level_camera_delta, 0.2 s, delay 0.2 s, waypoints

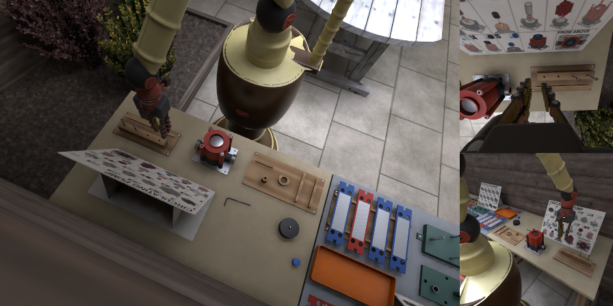R -172 802 452, 1 100 -1, -92 1 39, 24. Base. Camera 1756, 8 91 42, 100 -8 0

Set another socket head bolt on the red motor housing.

R400525540500500502500 B500500500
